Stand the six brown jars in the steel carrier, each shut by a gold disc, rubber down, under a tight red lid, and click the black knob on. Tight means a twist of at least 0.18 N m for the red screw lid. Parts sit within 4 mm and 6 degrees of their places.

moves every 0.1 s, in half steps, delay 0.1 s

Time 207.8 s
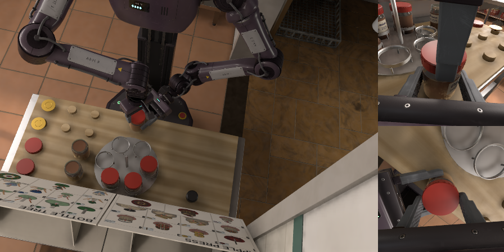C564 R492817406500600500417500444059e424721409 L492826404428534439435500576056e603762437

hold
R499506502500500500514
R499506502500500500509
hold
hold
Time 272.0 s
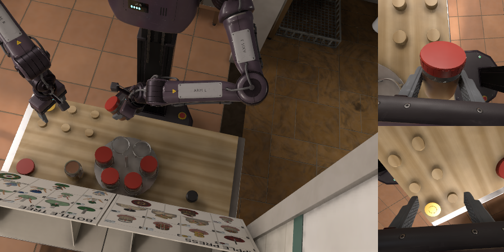C564 R423802398500600500441500419075e378701448 L475817411453587514529500596056e579734393

L494500501505470522500
L497500501502470523500
L498500499500470523500
L496500500500470523500
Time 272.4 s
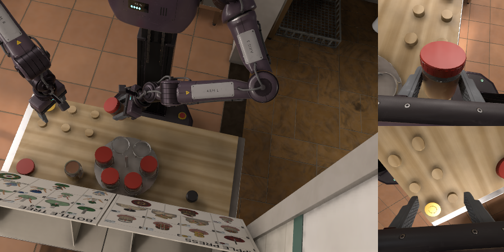C564 R423802398500600500441500419075e378701448 L473818411437578504506500600056e589740400

L496502500498470522500
L498502499498470522500
L499502497495468523500
L497502498493468522500
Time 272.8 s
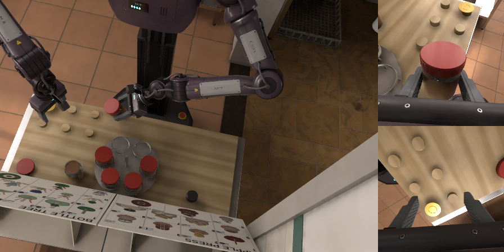C564 R423802398500600500441500419075e378701448 L472819410426566487483500599056e595746409

L498504499493470522500
L499504497491470523500
L499506497489470521500
L499504497490470520500
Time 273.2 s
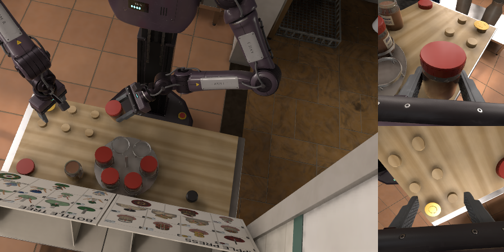C564 R423802398500600500441500419075e378701448 L472820409422553466460500592056e596755417

L499504497489470521500
L501506498487470520500
L500504500489476514500
L499500502
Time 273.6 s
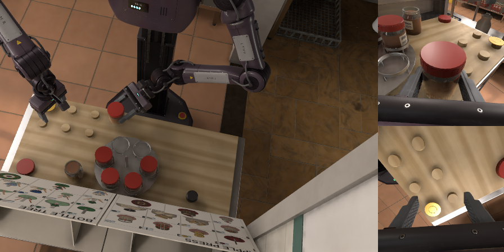C564 R423802398500600500441500419075e378701448 L472822407426538445440500580056e590766427

hold
L502498501499500502500
hold
hold
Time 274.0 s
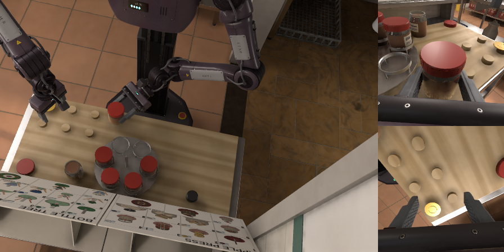C564 R423802398500600500441500419075e379701448 L472822407428534440436500577056e588769429

R542500512500498500503 L501504503
R583504518500496500500 L501512503
R601508520500496500500 L503514502
R598510521500496500500e540504435 L503512502
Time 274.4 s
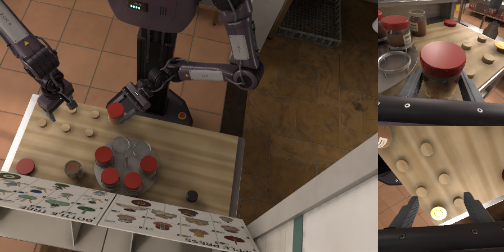C564 R431803400500600500442500419075e381701443 L471823407428534440436500577056e587769430

R598512521500494500503e547506432 L502510501
R595512521500494500495e555508431 L501506503
R595512521500496500500
R593512520500496500500
